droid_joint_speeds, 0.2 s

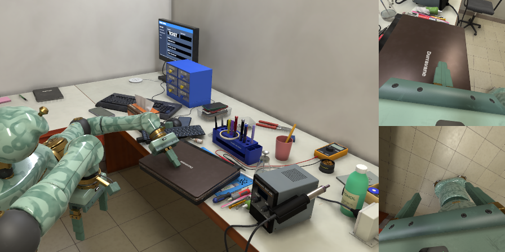R joints 146 4 -86 106 -93 106 -111, 407 50 138, 0 0 -100, 0 -100 0, 110. L joints -41 64 75 108 -81 68 -71, 496 517 55, 69 -40 -60, -56 -83 -9, 0. Torso joints 64. Camera 838 -582 766, -24 87 -43, 96 27 2

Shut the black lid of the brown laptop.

[0.01, 0.04, 0.03, 0.07, 0.00, -0.01, 0.04, 0.00, 0.00, -0.02, 0.38, 0.12, -0.11, 0.34, 0.16, 1.00, 0.002]
